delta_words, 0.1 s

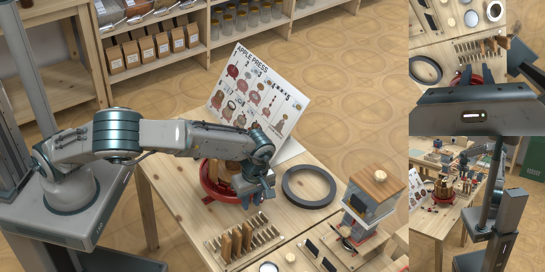R 125 957 716, 0 100 0, -91 0 -42, 24. Base. Camera 1936, 0 70 72, 100 0 0

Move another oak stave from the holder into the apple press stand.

R left 6 down 35 near 30 ccw 7 B500500500
